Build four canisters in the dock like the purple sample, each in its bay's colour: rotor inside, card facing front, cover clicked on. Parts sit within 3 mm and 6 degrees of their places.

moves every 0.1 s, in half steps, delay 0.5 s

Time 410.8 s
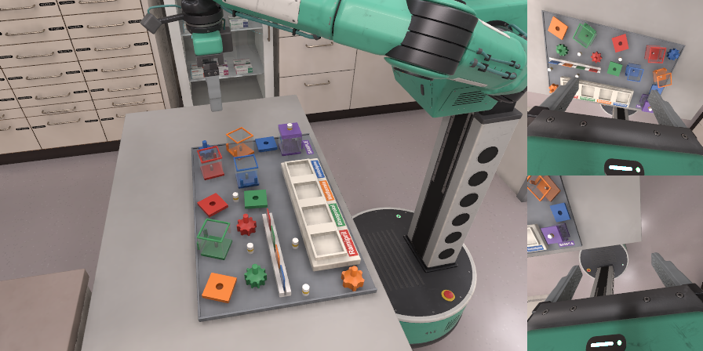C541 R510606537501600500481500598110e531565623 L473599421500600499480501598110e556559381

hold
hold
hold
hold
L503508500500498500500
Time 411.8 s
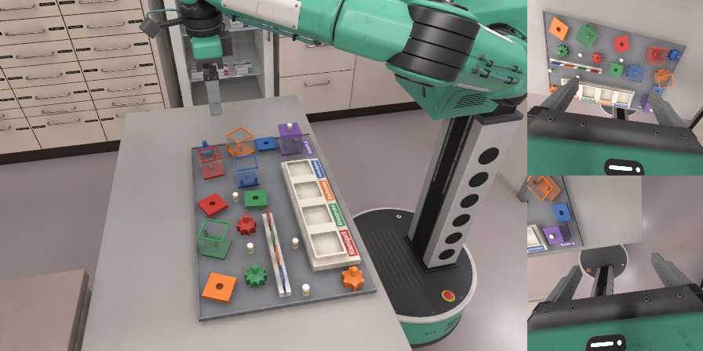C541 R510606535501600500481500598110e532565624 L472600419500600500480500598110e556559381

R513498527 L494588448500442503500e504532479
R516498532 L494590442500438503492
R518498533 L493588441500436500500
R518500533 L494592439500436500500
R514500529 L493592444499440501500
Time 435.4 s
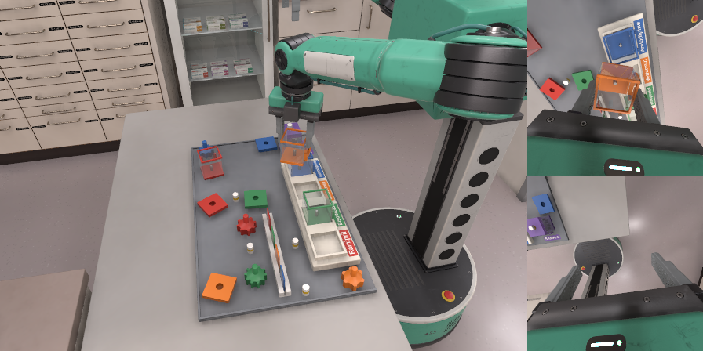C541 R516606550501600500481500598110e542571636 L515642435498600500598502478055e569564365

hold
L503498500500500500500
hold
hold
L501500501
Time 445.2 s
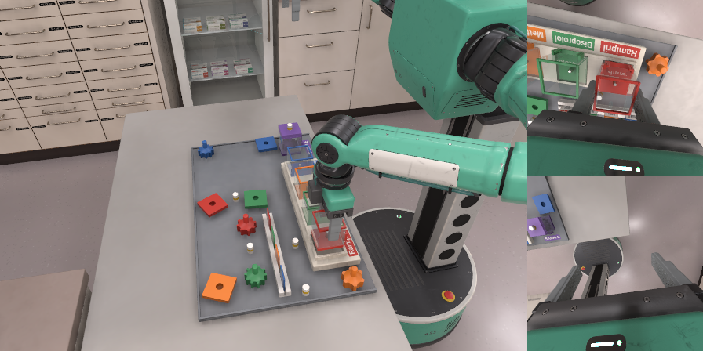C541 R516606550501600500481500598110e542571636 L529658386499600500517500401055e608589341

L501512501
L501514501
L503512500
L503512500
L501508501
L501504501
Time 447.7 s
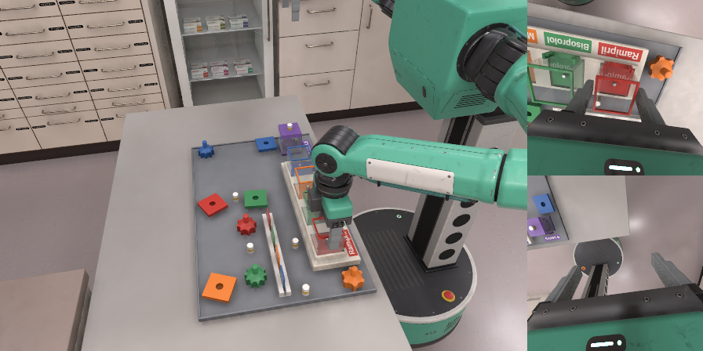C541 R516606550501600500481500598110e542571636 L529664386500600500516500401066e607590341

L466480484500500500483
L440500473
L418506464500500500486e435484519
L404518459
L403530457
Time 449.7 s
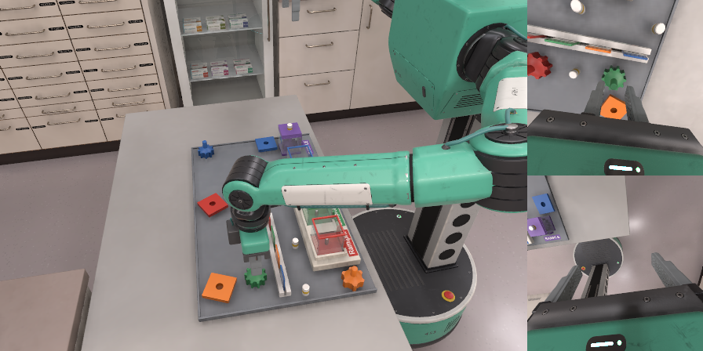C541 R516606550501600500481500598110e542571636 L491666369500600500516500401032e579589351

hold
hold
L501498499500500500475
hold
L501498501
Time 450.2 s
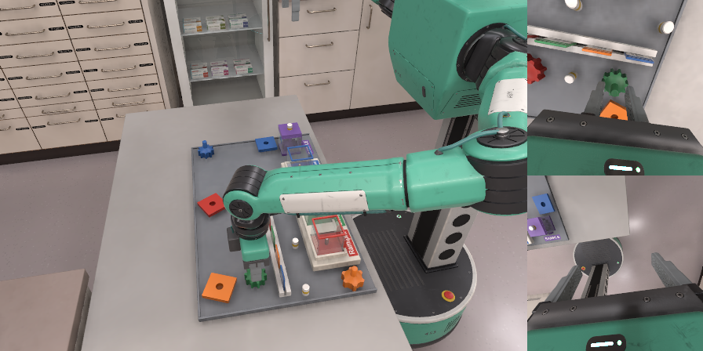C541 R516606550501600500481500598110e542571636 L491671369500600500516500401032e578591351

hold
L501490501
L501476501500500500495
L503454503
L506430503
L516412512
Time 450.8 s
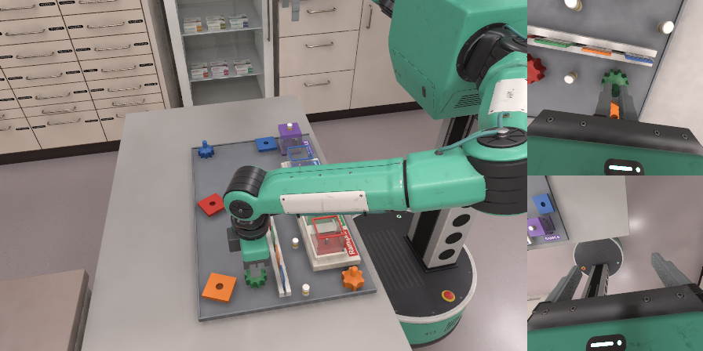C541 R516606550501600500481500598110e542571636 L490671369500600500516500401012e578591351

L531404532500498500500
L550414552500496500500
L563432565500496500500e529470492
L570454572500496500500e529476492
L570478574501496499500
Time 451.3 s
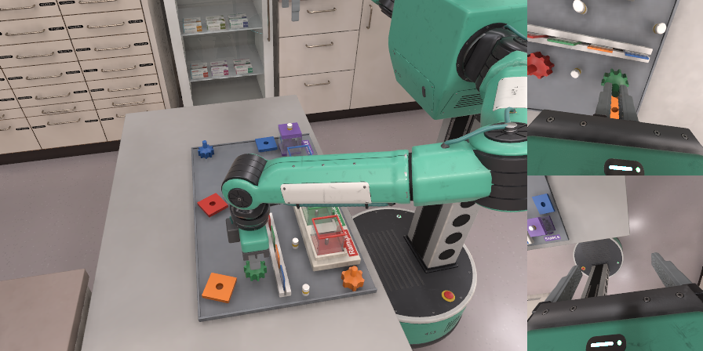C541 R516606550501600500481500598110e542571636 L491663369500600500516500401012e580588351

L570494574501496499500
L570500574501496499500
L571504573501494499500
L571512573
L558520561500496500500e499498501
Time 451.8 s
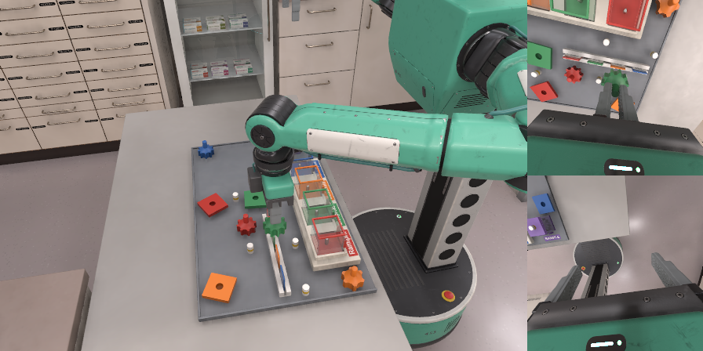C541 R516606550501600500481500598110e542571636 L503644383499600499519500402012e589580348

L538524541
L520518522
L509510508501500499500
hold
hold
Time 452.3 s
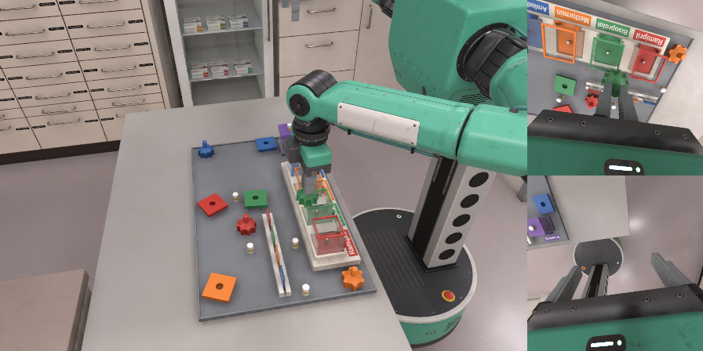C541 R516606550501600500481500598110e542571636 L520644401499600500523500403012e594580346

L503498500
hold
hold
L503498500
hold
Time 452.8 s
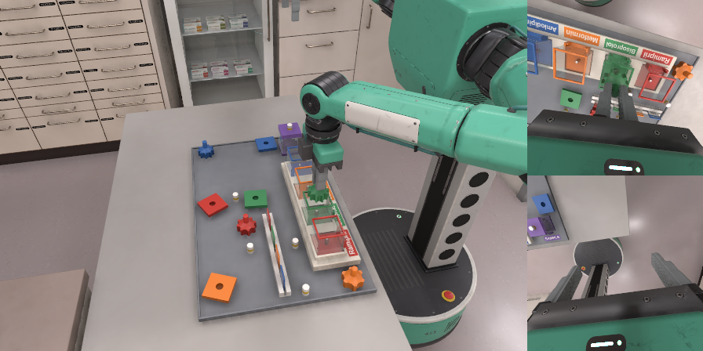C541 R516606550501600500481500598110e542571636 L525648407499600500524500403012e594581346

hold
L503502500
L500504500499498501500
L500506500
L500508500
L503522500
L503534500
L503542500
L501540501
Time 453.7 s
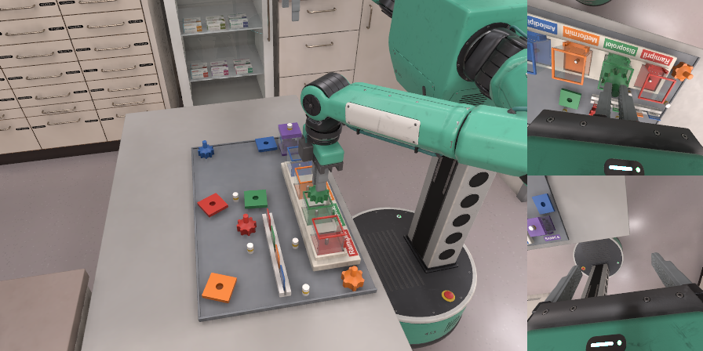C541 R516606550501600500481500598110e542571636 L525649407499600499525500403012e594581346

L503532500
L503522500
L503518500
L501518501
L501516501e492500503
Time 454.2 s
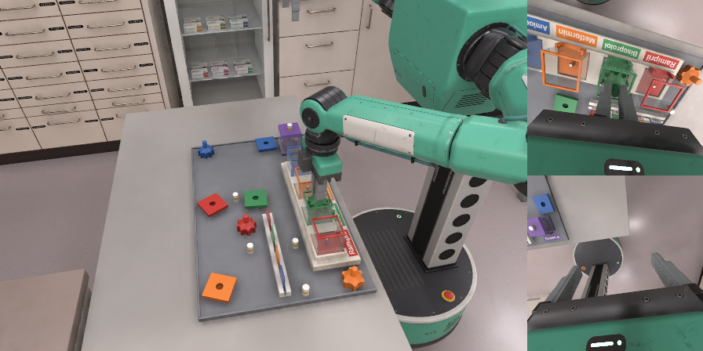C541 R516606550501600500481500598110e542571636 L525657407499600499525500403012e593583346

L501510501
hold
L503502500
hold
hold
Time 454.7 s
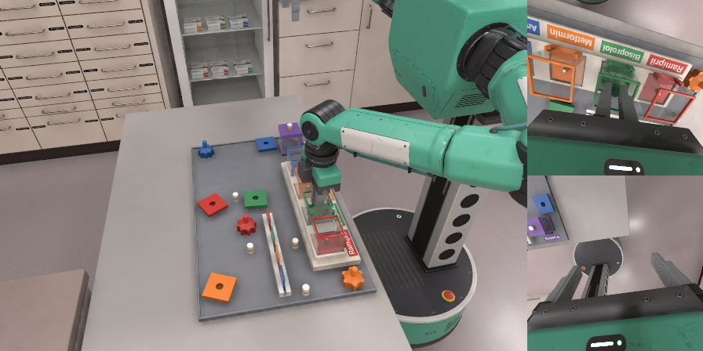C541 R516606550501600500481500598110e542571636 L525663407499600499525500403012e591586346

L503498500
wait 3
L501498501500500500510
L501498501500500500508
hold
hold
L503494500
L503482500
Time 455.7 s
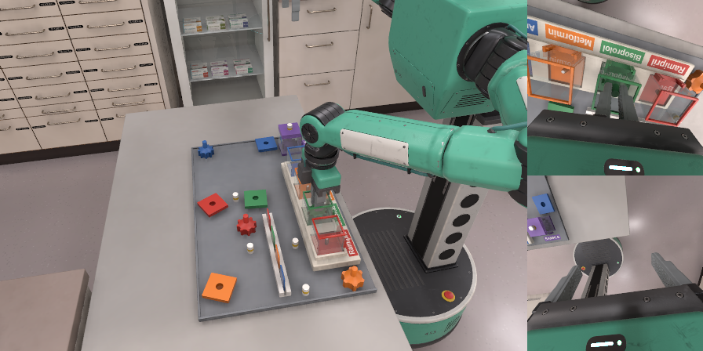C541 R516606550501600500481500598110e542571636 L525664407499600499525500403012e591586346

L503466500
L501450501
L494450500
L479468499
L455492498500500500507
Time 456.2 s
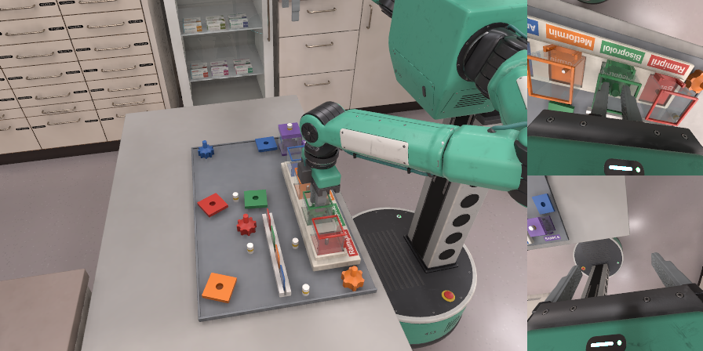C541 R516606550501600500481500598110e542571636 L525663407499600499525500403020e591586346

L424502496e441490527
L405512496500500500505e427492536
L397524496e419502542
L397536496e421514543
L398542494e419522548
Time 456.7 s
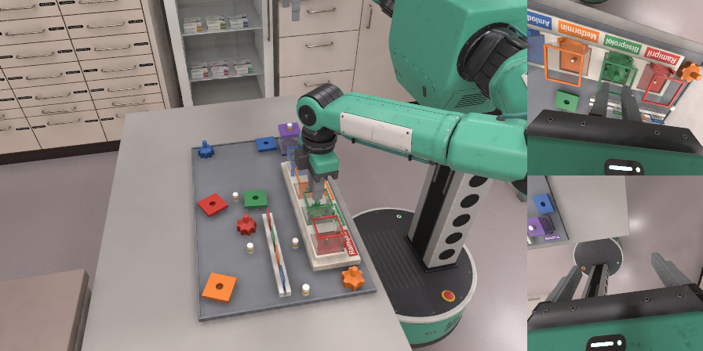C541 R517606550501600500481500598110e542571636 L523654407499600499525500403020e592583346

L411538495
L436524498501500501500
L466512498
L487504499
hold
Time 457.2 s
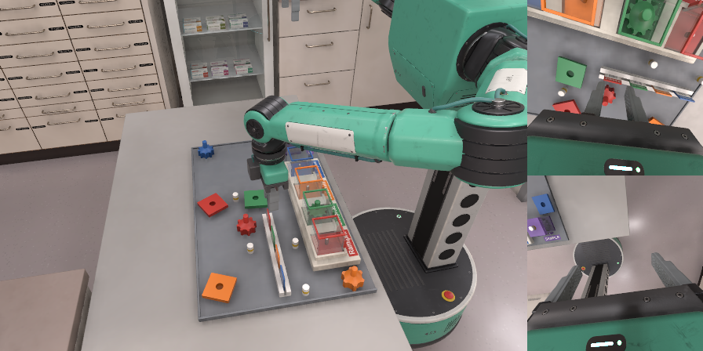C541 R516606550501600500481500598110e542571636 L497660405500600500525500403032e574583355

hold
hold
L503506500
L503516500
L504524498
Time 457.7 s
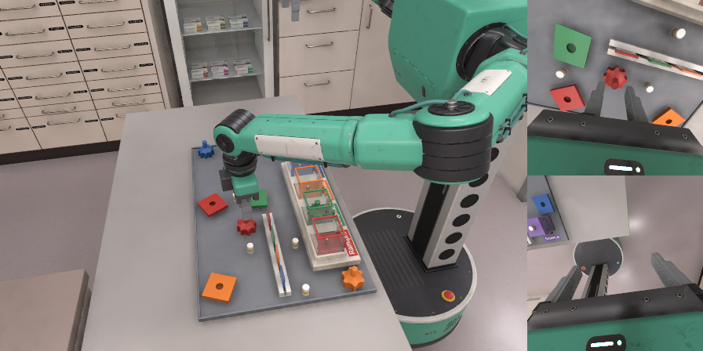C541 R516606550501600500481500598110e542571636 L484665404500600500525500403032e564587362

L501526499
L501518499
L503510500
L503504500
hold
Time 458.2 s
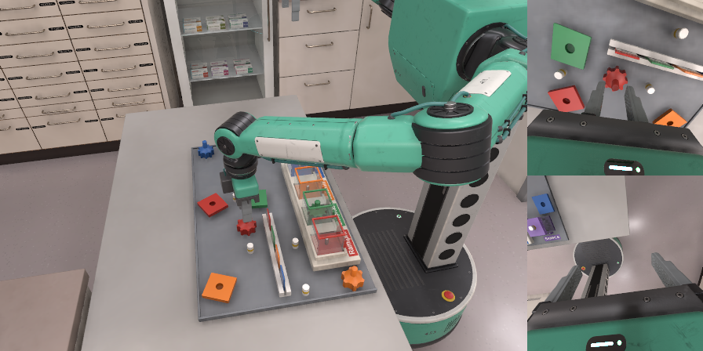C541 R516606550501600500481500598110e542571636 L484667404499600500525500403032e564587362

hold
L501498501500500500476
hold
hold
hold
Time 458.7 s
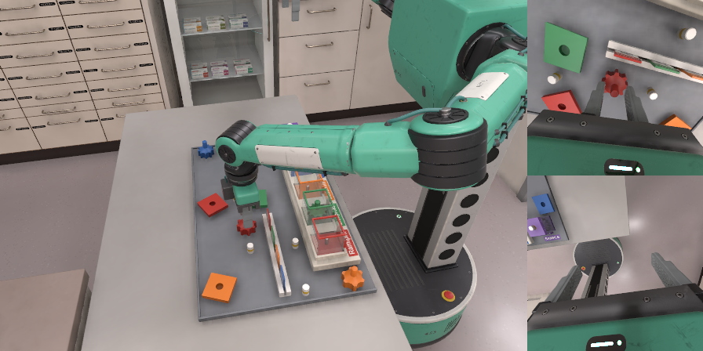C541 R516606550501600500481500598110e542571636 L484671404500600500525500403032e563589362

L503494500
L503474500499500501495
L503446500
L506414497e508460500
L514394494
L541400483501496499500
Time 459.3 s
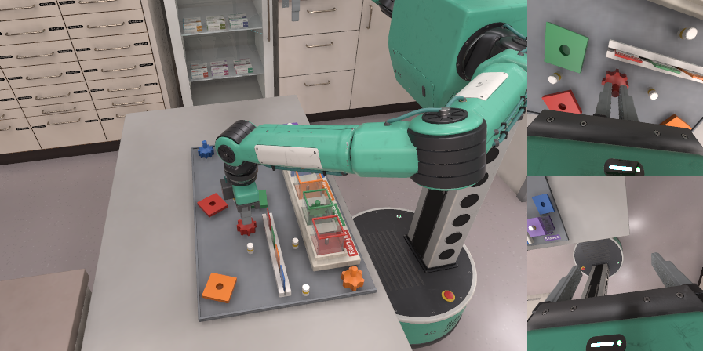C541 R516606550501600500481500598110e542571636 L484671404500600500525500403012e563589362

L570426473500492497500
L591460462499490499500
L601486458500490500500
L605498456501490499500
L603500455501492499500e596514456
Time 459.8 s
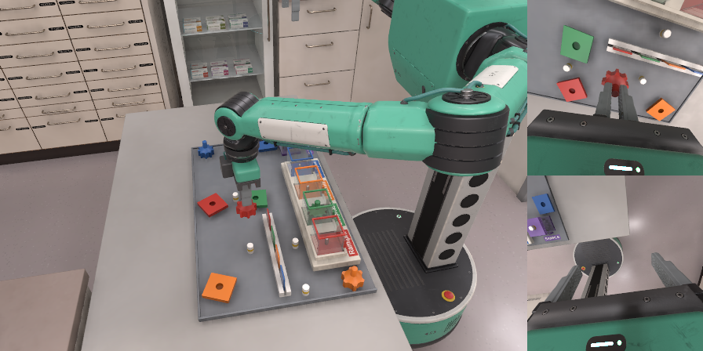C541 R516606550501600500481500598110e542571636 L486653403499600500525500403012e566582361

L602502456499492499500e597516462
L598504460499490499500e594524468
L576508472e570522478
L548512482501496499500
L521510492
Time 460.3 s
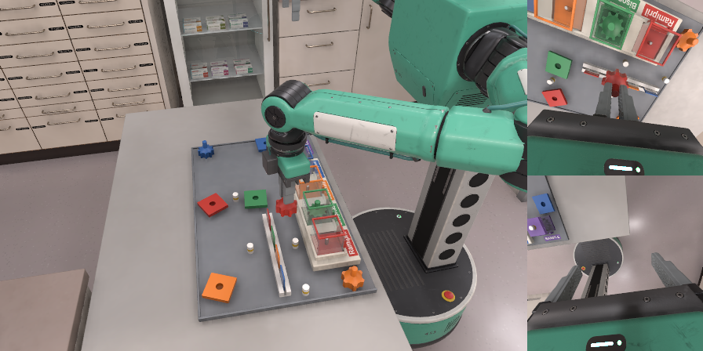C541 R516606550501600500481500598110e542571636 L510646394499600500533500406012e587580349

hold
hold
hold
L503500500
L503502500500498503500
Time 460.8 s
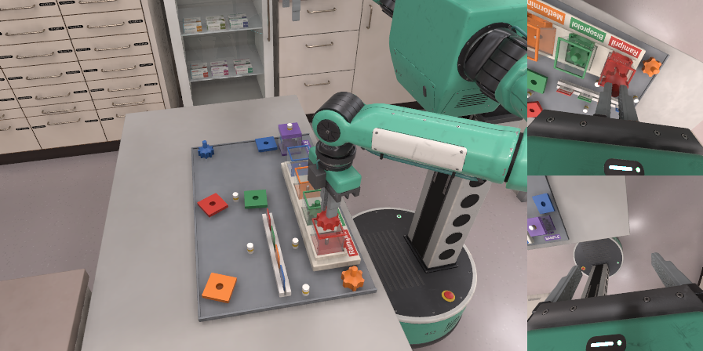C541 R517606550501600500481500598110e542571636 L529648386499600500539500408012e609585341

L501504501
L501508501
L501522501
L501536501
L501542501
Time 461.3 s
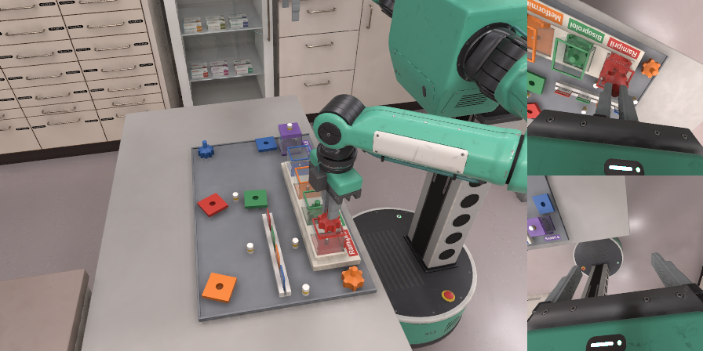C541 R516606550501600500481500598110e542571636 L529649386499600500539500408012e610586341

L503540500
L504530501
L504522501
L501518501
L501518501
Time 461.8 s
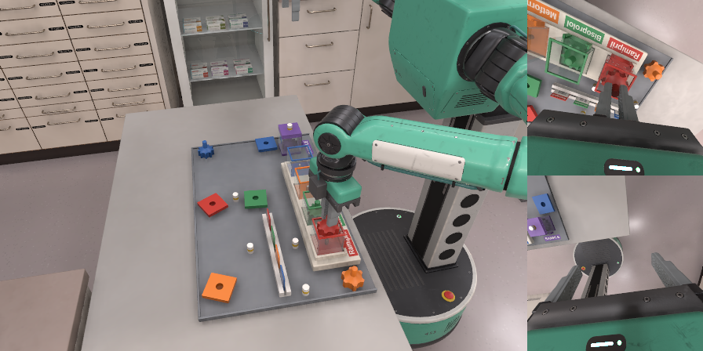C541 R516606550501600500481500598110e542571636 L529653386499600500540501408012e609587341

L501516501
L501510501
L501504501
hold
hold
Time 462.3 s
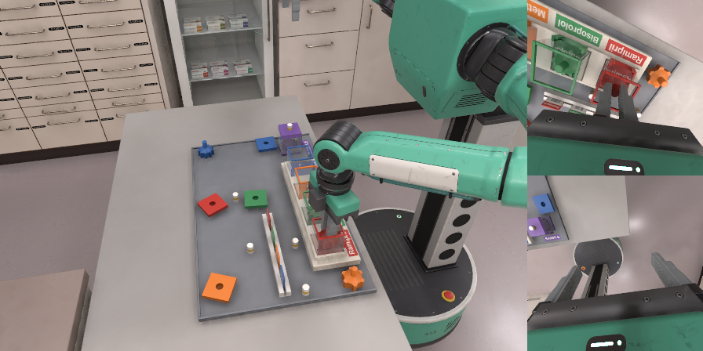C541 R516606550501600500481500598110e542571636 L529662386499600500539501408012e609590341

L501498501
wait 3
L503498500500500500510
L503498500500500500508
hold
hold
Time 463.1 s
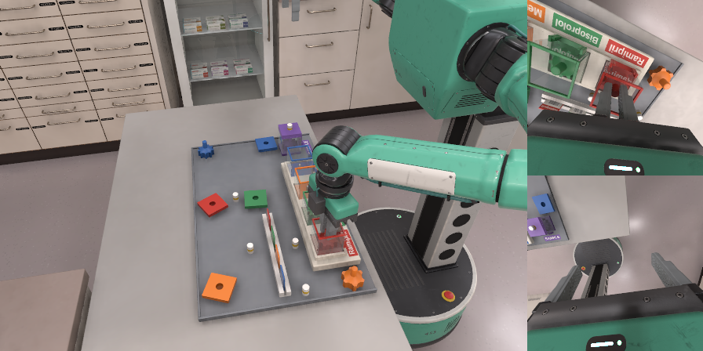C541 R516606550501600500481500598110e542571636 L529664386499600500539501408012e608590341

L501498501
L501488501
L501474501
L501458501
L503448500500500500504
L511458486
L522480468500500500511
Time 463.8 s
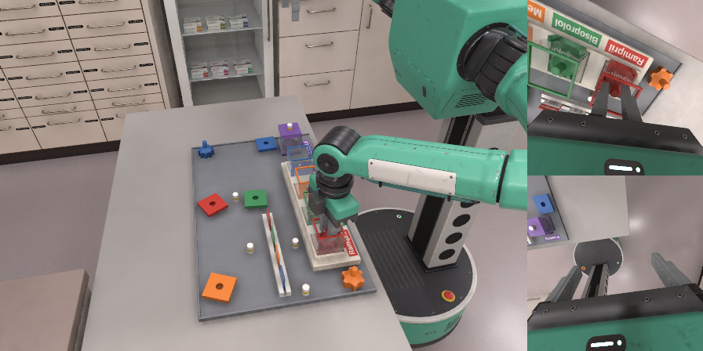C541 R516606550501600500481500598110e542571636 L529664386499600500539501408020e608590341

L535494445
L545500427499500499500
L545518427
L539542438
L526552464
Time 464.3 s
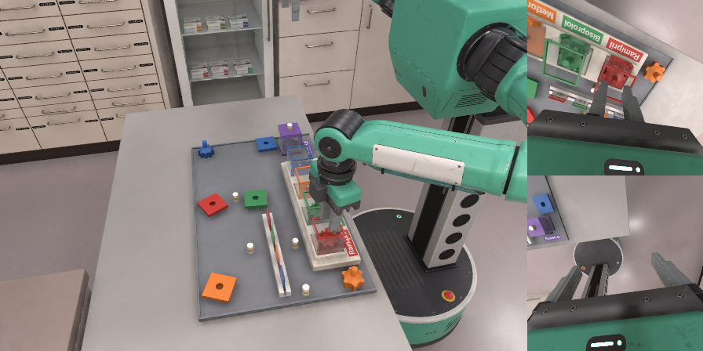C541 R516606550501600500481500598110e542571636 L529655385498600500539501408024e611589341

L511546486
L501528499
L501510501
hold
hold
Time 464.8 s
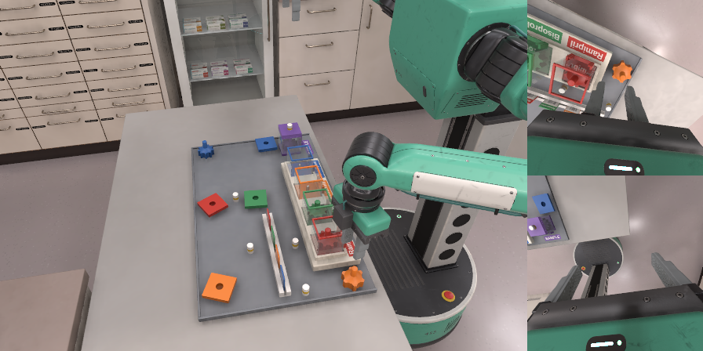C541 R517606549501600500481500598110e542571636 L539658369499600500540500408032e627595339

hold
hold
L500498503
hold
L500498503
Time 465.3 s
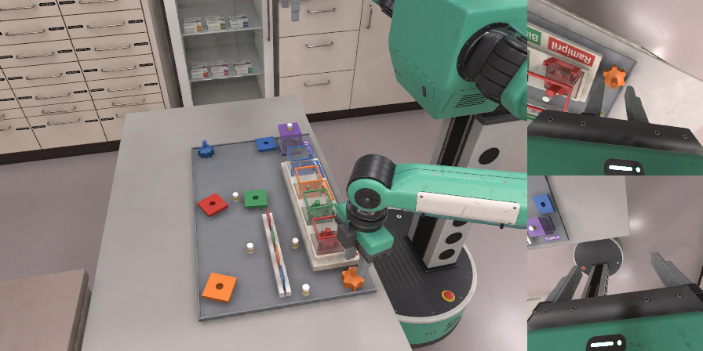C541 R516606549501600500481500598110e542571636 L540665367499600499540500408032e628597339

hold
hold
L501506501
L501516501
L503524503
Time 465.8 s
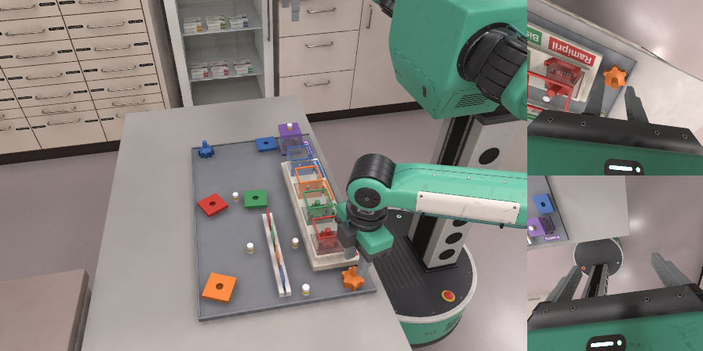C541 R516606549501600500481500598110e542571636 L540665367499600499540500408032e628597339

L504524501e493494502
L503518500
L500510500
hold
L501500501
hold
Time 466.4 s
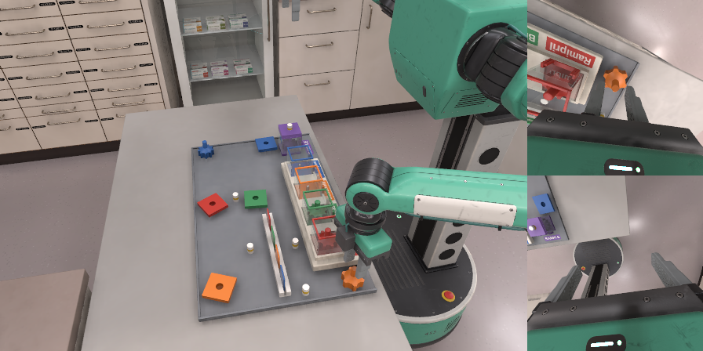C541 R516606549501600500481500598110e542571636 L540667367499600499540500408032e627597339

L503498503500500500476
hold
L501498501
hold
L501490501
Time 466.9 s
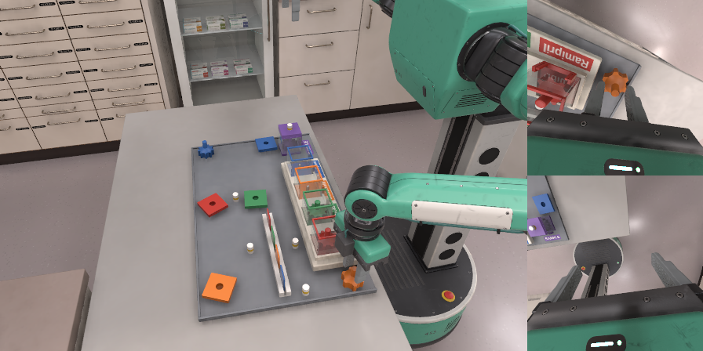C541 R516606549501600500481500598110e542571636 L540671367499600499540500408032e626596339

L501476501500500500495
L501454501
L501428501
L503412503
L500408506500502500500
L494416527500508500500
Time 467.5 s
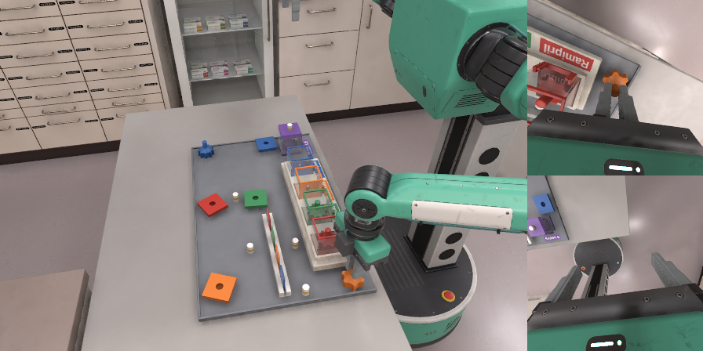C541 R516606549501600500481500598110e542571636 L540671367499600500540500408012e626596339

L483430558500516500500
L476454590499524499500e435458505
L470478607499530499500
L469494614500532500500
L469500614503532500500
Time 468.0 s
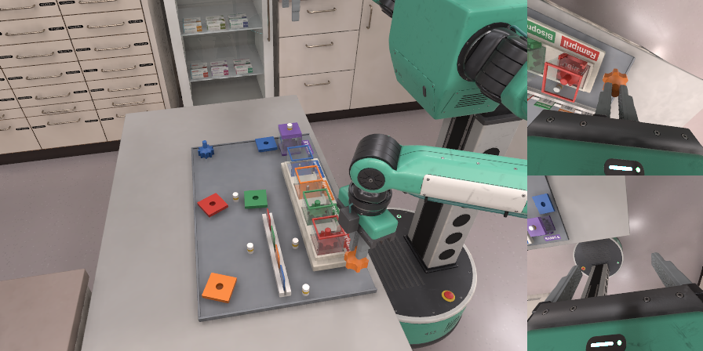C541 R516606549501600500481500598110e542571636 L540656367499600500539500408012e629595339

L469498614503532500500e399466528
L471498615500532500500e395462535
L471500615500532500500e394468543
L469504614501530501500e395474550
L474514594501526501500e412484546
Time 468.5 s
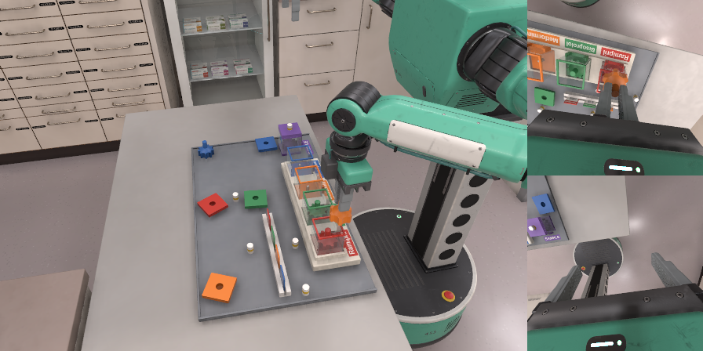C541 R516606550501600500481500598110e542571636 L533643389500600499518499402012e612586341

L483524567501518501500
L493526537503510500500
hold
L501502501501502501500
hold
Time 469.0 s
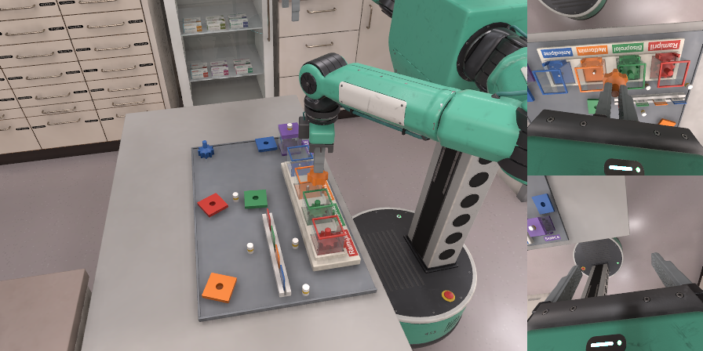C541 R516606550501600500481500598110e542571636 L524644419500600499490499401012e585578350

hold
hold
hold
L503500497
hold
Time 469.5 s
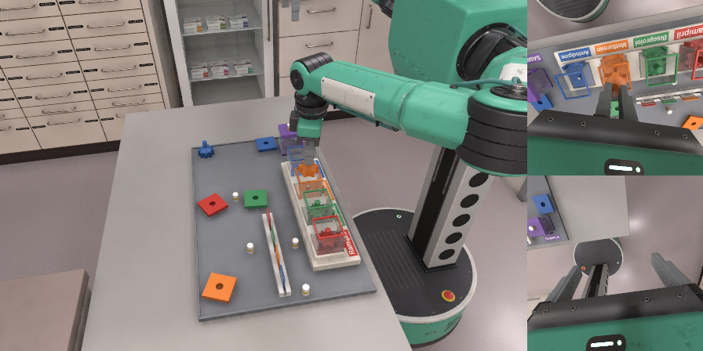C541 R516606550501600500481500598110e542571636 L522648428499600500481500402012e576578355

hold
hold
hold
L501502499
L501504499
L503508500
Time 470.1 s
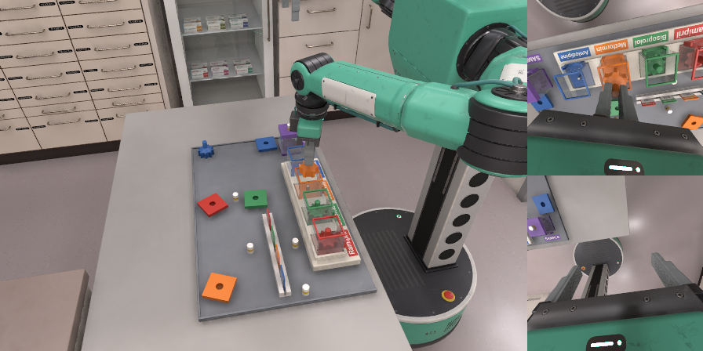C541 R516606550501600500481500598110e542571636 L522648428499600500480500402012e576578355

L501520501
L501534501
L503542500
L503540500
L503532500
L503522500
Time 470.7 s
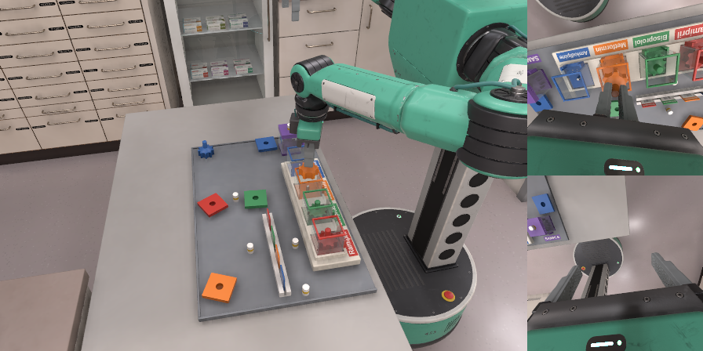C541 R516606550501600500481500598110e542571636 L522649428499600500480500402012e576578355

L503520500
L503518500
L503516500e492500506
L500510500e492498506
L500504500
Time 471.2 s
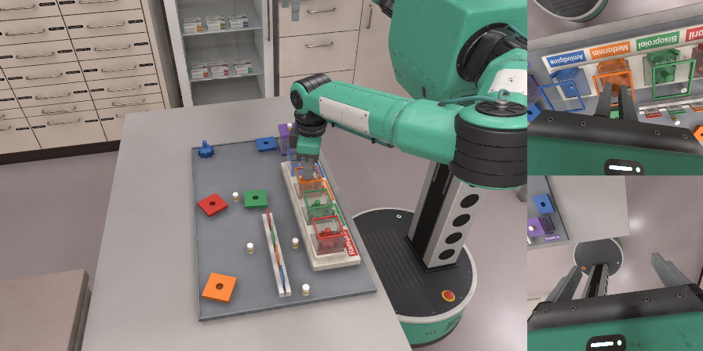C541 R516606550501600500481500598110e542571636 L522659428499600500480500402012e574583355

hold
hold
L503500500499500499510
L503500500499500499508
hold
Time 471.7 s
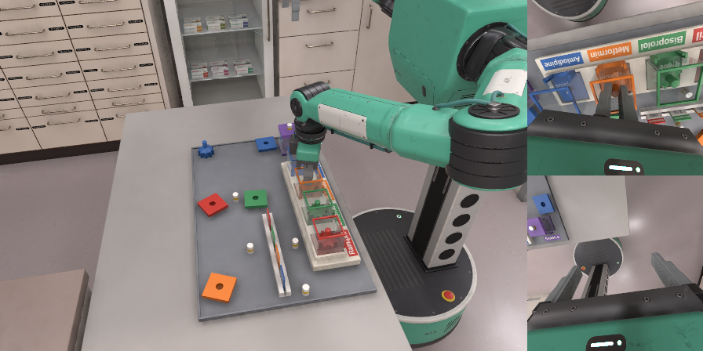C541 R516606550501600500481500598110e542571636 L521664428499600500480500402012e573584355

hold
L503490500
L503476500
L503460500
L500448500
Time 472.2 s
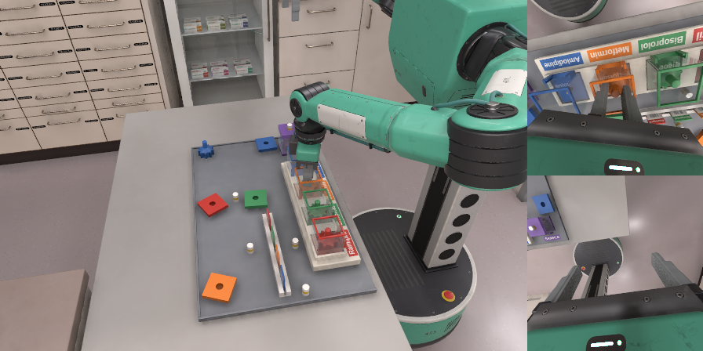C541 R516606550501600500481500598110e542571636 L521664428500600500480500402020e573584355

L492454509
L476476519
L454492534500500500503
L432498549
L420500559500500500503e421494566
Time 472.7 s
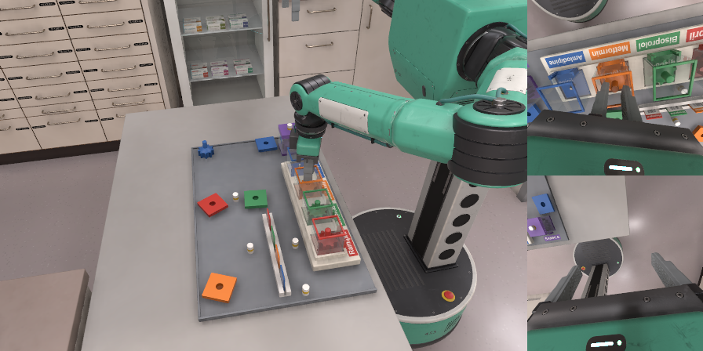C541 R516606550501600500481500598110e542571636 L522658428500600500480500402020e574582355

L415500563e421494574
L414498565500500503503
L414498565
L413498563
L414500562
